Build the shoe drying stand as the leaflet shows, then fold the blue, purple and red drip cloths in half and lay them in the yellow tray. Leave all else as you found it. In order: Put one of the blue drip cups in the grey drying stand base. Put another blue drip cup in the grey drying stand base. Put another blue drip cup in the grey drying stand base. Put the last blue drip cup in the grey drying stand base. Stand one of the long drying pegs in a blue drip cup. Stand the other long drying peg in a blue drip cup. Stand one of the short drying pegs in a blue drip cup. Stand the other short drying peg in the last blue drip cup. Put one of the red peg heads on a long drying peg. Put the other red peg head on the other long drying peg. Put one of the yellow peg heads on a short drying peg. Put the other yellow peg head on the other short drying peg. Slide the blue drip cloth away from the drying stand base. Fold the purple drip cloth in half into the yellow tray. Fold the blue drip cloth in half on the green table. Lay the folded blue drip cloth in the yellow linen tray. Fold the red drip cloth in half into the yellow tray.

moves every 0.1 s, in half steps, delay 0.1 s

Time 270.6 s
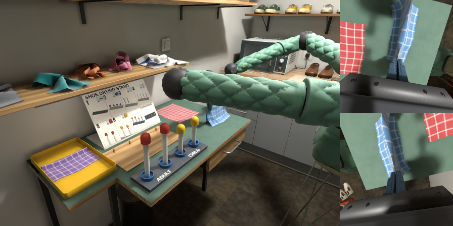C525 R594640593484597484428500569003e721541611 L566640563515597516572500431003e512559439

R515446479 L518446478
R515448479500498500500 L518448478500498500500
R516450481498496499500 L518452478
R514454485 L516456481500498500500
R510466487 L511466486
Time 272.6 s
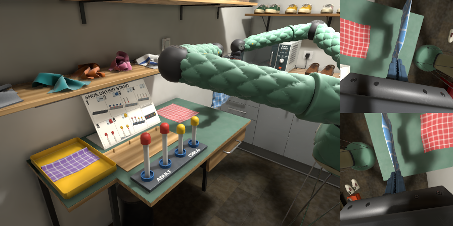C525 R597599580485597483425500567003e729525607 L569599550515597517574501433003e509539426

R490420473 L488418474
R490418473e477468491 L489420475
R490420473e477462488 L490420473
R489420472 L490422473
R492436479 L492436479e503478490
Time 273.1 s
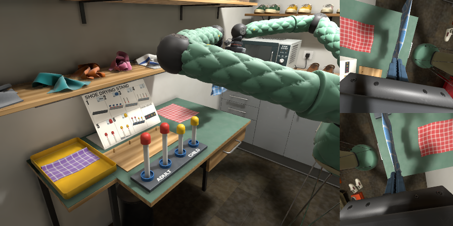C525 R594578574485597483425500566003e727516604 L566578543515597517574501433003e509530418

R495456485 L493456484e504484498
R498478492 L498476492
hold
hold
hold
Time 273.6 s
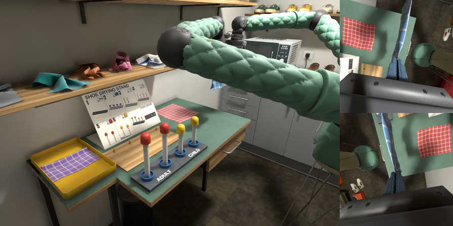C525 R593570571485597483425500567003e726512602 L565570541515597517574500433003e510525415

hold
hold
R500496496
R499496495 L500498496
hold
